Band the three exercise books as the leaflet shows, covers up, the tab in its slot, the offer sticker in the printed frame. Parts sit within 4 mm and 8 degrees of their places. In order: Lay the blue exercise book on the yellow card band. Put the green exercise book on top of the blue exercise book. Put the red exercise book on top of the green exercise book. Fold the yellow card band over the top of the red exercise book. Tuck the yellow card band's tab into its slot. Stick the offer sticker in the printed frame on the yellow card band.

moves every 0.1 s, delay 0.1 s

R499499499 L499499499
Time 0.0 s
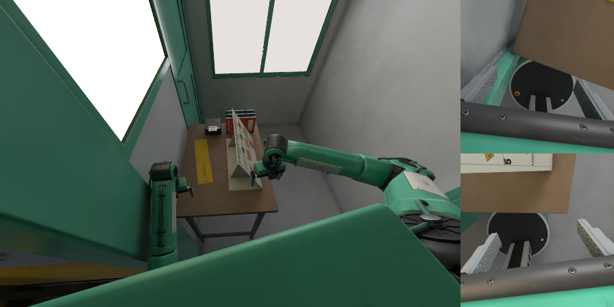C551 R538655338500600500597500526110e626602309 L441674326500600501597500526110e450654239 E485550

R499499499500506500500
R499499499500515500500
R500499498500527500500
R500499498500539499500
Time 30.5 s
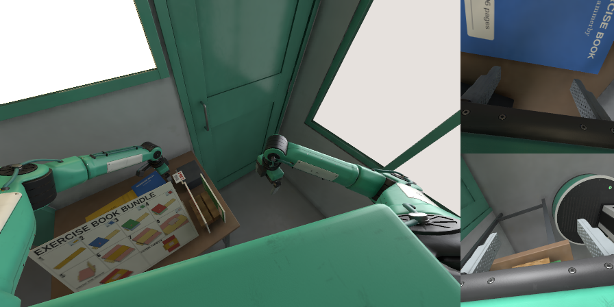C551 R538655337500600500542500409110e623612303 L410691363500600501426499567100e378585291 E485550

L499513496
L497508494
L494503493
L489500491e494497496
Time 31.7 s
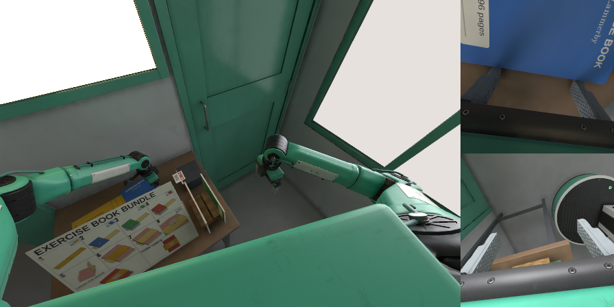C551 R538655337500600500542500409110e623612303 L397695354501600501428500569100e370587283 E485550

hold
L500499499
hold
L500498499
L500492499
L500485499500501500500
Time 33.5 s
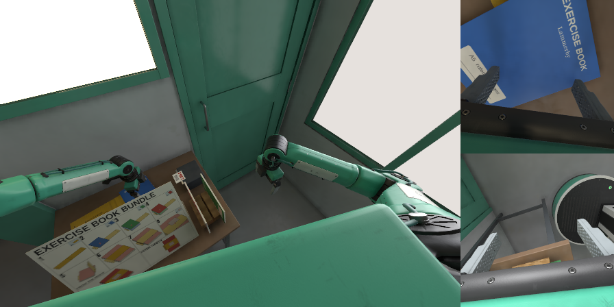C551 R538655337500600500542500409110e623612303 L385690344500600502481498598104e358580272 E485550

L487499488500519500500
L488500488500519500500
L488500488501519500500
L488500488501519500500
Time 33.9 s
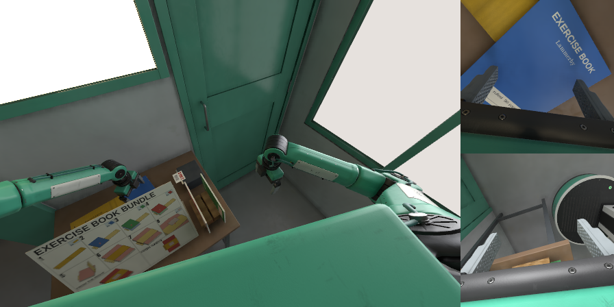C551 R538655337500600500542500409110e623612303 L380690339501600503509497600108e355578268 E485550

L487500487500518500500
L488500488500518500500
L488500488501519500500e495497492
L488500488501519499500e495496492
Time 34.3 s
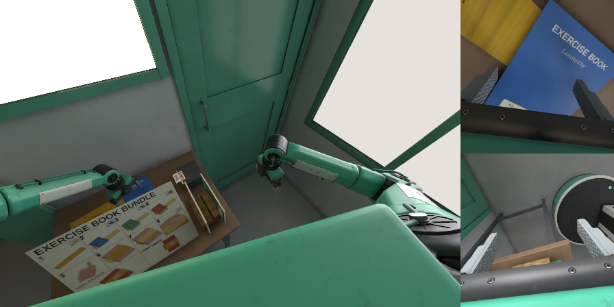C551 R538655337500600500542500409110e623612303 L375690334501600503536496593108e352578262 E485550

L487499487500519499500
L487500487500519500500
L488500488500519500500
L488500488500519500500
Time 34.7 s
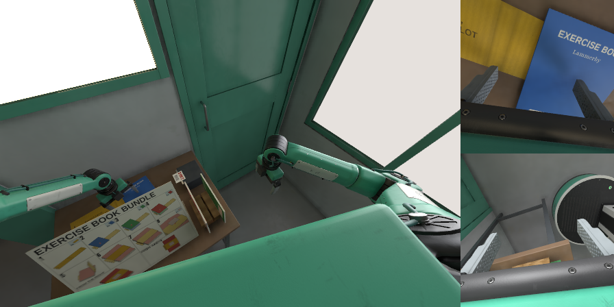C551 R538655337500600500542500409110e623612303 L369691329503600504560495580108e350576258 E485550

L488500488501519500500
L489500488501518500500
L491499490500514499500
L494499493500510499500
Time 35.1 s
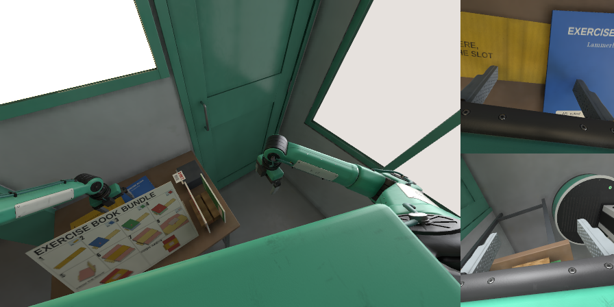C551 R538655337500600500542500409110e623612303 L364691324504600504580495560108e347576253 E485550

L497499496500506500500
hold
hold
hold
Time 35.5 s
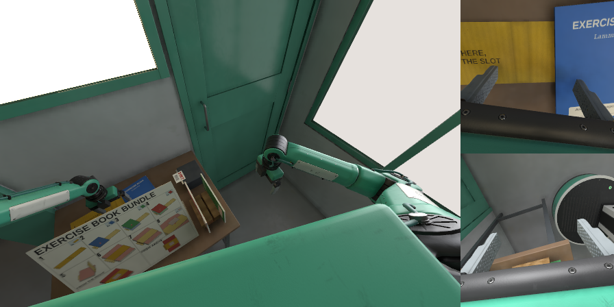C551 R538655337500600500542500409110e623612303 L362691322505600503586494552108e347576251 E485550

hold
hold
L501498500
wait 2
L501499499
hold
L500501499
L499505500500499500500
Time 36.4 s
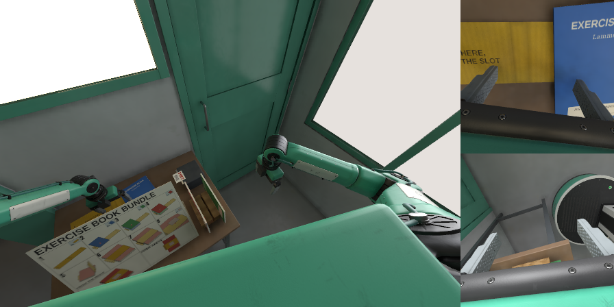C551 R538655337500600500542500409110e623612303 L363691323505600503585494552108e347576251 E485550

L499509501e504503507
L499510501
L499509500
L500507498
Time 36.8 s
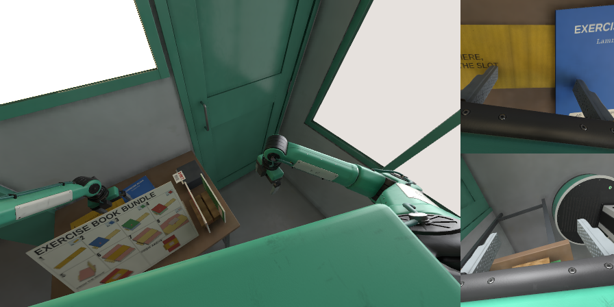C551 R538655337500600500542500409110e623612303 L362694323505600503585494552108e348577253 E485550

L501506498
hold
L500507498499500500493
L499507497
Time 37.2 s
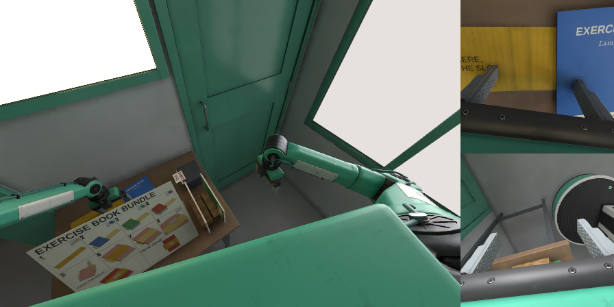C550 R538655338500600500542500409110e623613304 L361695324505600504585494552108e348578254 E485550

L497507496500500499483
L495507494
L494507493500500500488
L492507492500500500500
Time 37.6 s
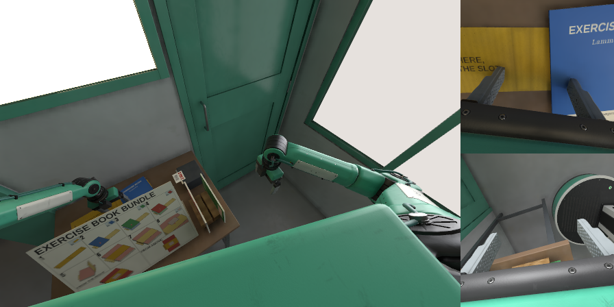C551 R537655338500600500542500409110e623613304 L360695324506600504585493552090e347578253 E485550

L493507493500500499489
L491507492
L493507492500500499489
L491507491500500499500
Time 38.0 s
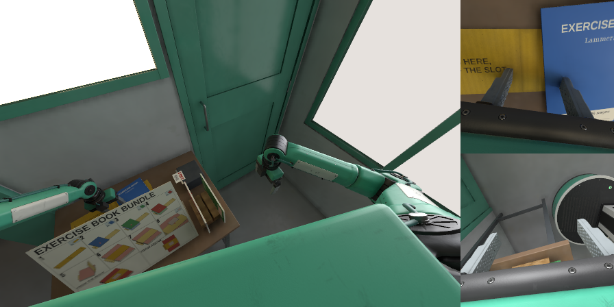C551 R537655338500600500542500409110e623613304 L358695322507600505585491552067e346578251 E485550

L493507492500500499489
L491507491500500499500
L493507492500500498491
L492507492500500498500
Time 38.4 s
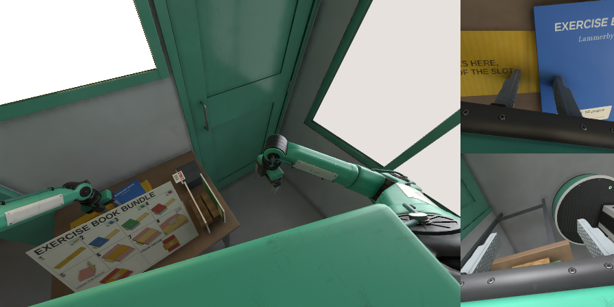C551 R537655338500600500542500409110e623613304 L356695321510599507584488552046e346578248 E485550

L495507493
hold
hold
hold
L497506495
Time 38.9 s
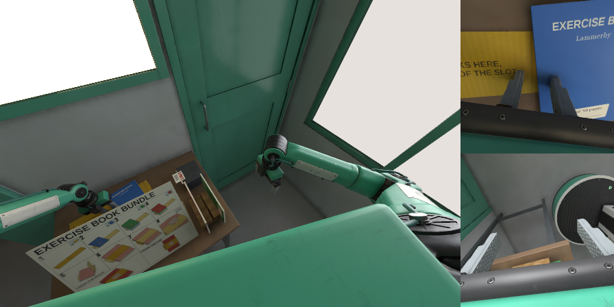C551 R537655338500600500542500409110e623612304 L354695320512599508584485552037e345579246 E485550

L497505495
L498504496
L501503499
L507502504
L515502511
L520503515e508503520
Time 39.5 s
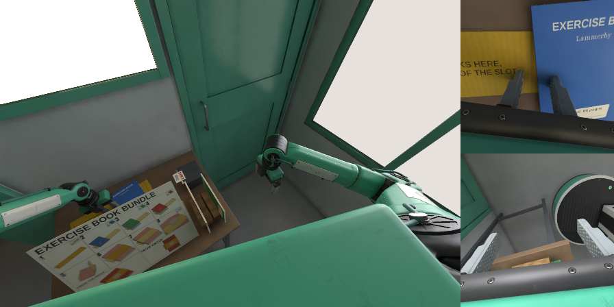C550 R538655338500600500542500409110e623613304 L356695321512599507584486552038e346579248 E485550

L522503516
L522503516
L521503514
L521503515
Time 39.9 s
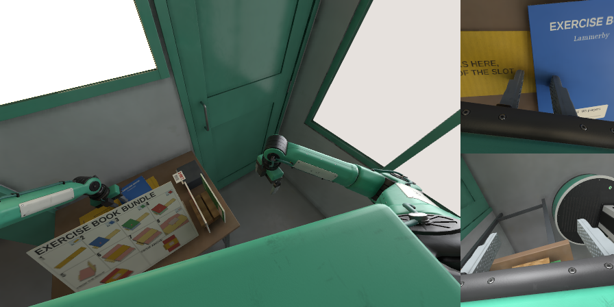C551 R538655338500600500542500409110e623613304 L364695328511599507584487552037e348579254 E485550

L520503514
L516503512
L511502508
L507498503
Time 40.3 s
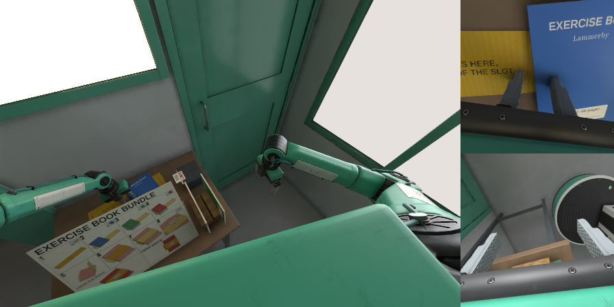C551 R538655337500600500542500409110e623613303 L371695334511599507584487552037e351581260 E485550

L503493500500500500516
L498490497
L496491495499500501536e498492500
L495495493499500502500
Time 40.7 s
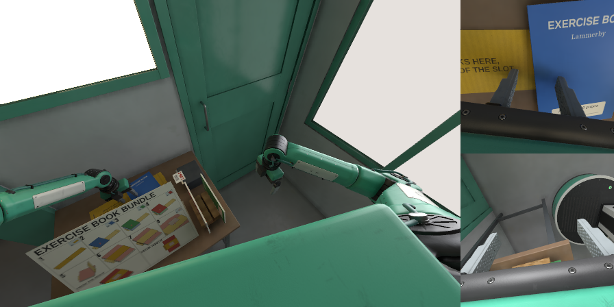C551 R538655337500600500542500409110e623612303 L371693333511599507584487552064e351580259 E485550

L495498493499500503525
L494500492498500504500
L494500492498500503512
L496500493498500502500
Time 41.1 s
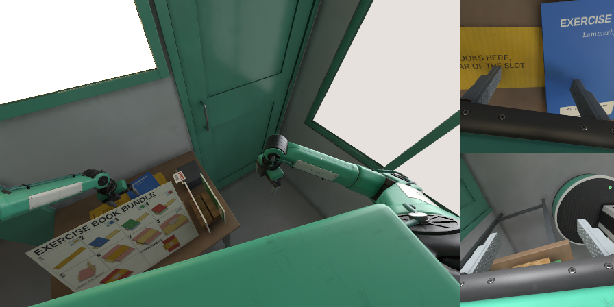C551 R538655337500600500542500409110e623612303 L369692331507600504585492553109e350577259 E485550

L497500495499500502500
hold
L500499498
hold
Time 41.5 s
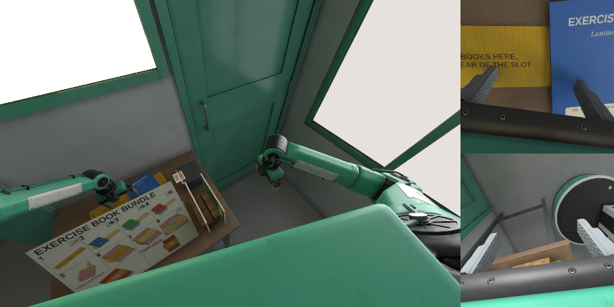C551 R538655337500600500542500409110e623612303 L368692329505600503585495553110e350577259 E485550

hold
L498502496
L495505494
L495507494
L497507496
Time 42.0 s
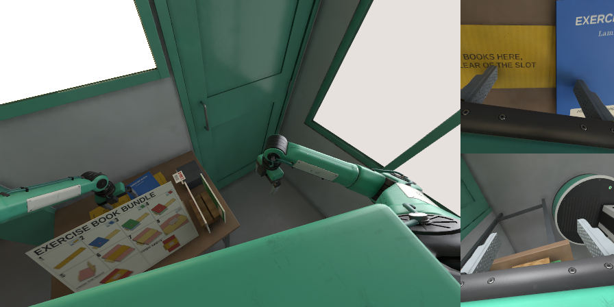C551 R538655337500600500542500409110e623612303 L366694328505600503585495553110e350577258 E485550

L499506497
L500505498
L500506498
L499506497499500500490
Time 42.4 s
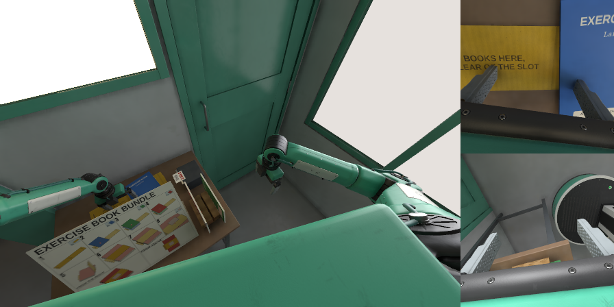C551 R538655338500600500542500409110e623612304 L366695328505600503585494553110e350579258 E485550

L498506496
L496507495500500500489
L494506494500500500500
L493506493499500500489
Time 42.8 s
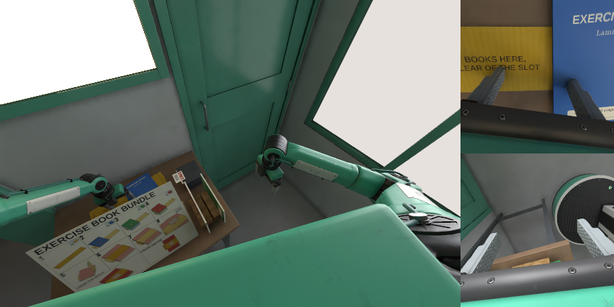C551 R537655338500600500542500409110e623612304 L365695328506600504585493553089e349579257 E485550

L492507493
L492507493499500500489
L491507492500500500500
L492507492500500500489
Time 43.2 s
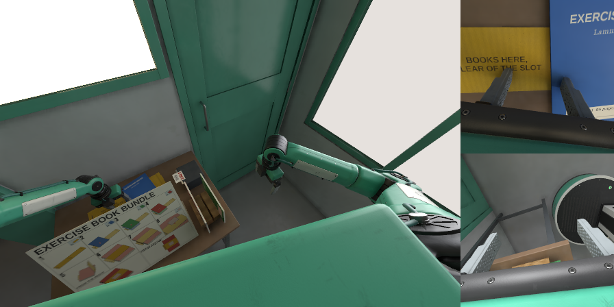C551 R537655338500600500542500409110e623612304 L363695327507600505585491553069e348579256 E485550

L491507492499500500500
L493507492499500499490
L492507492500500499500
L492507492500500499488
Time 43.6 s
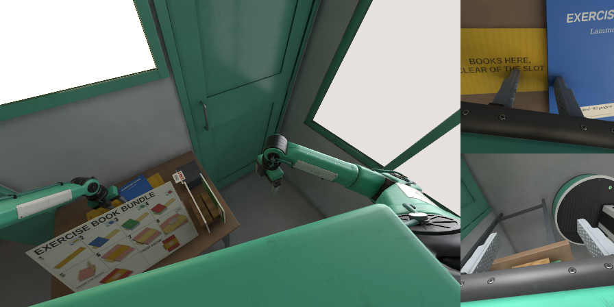C551 R537655338500600500542500409110e623612304 L361695325509599506584489553049e347579253 E485550

L491507491500500498500
L492507492501500497486
L492507492501500497500
L494507493501500497500
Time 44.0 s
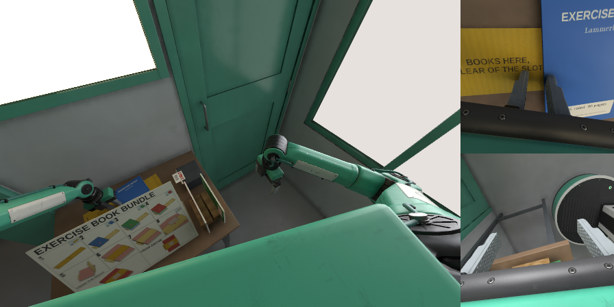C551 R537655338500600500542500409110e623612304 L358695324513599509584484552026e346579250 E485550

L494506493500500498500
L495506493
L496503495499500500500
L497499495499500500505
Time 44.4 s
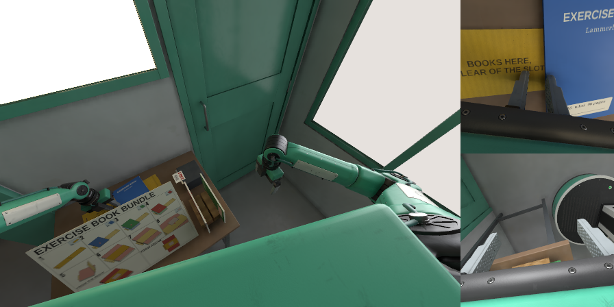C551 R537655338500600500542500409110e623612304 L357695323517598511583480552024e346580247 E485550

L498496496e499495500
L499493496499500501524
L499493496499500503500
L498495495498500504525
